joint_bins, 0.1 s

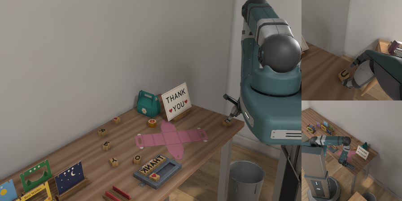R joints 89 73 122 -61 43, 101 -436 48, 41 -26 -87, -53 -85 0, 29, tips 15 17 125, 15 77 125, 6 43 74. Torso joints 829. Base. Camera 347 900 811, 9 -89 -45, -100 -9 -3

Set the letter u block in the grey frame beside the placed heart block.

127 133 124 125 133 67 128 130 128 128 126 128 128 128 128 128 128 128 128
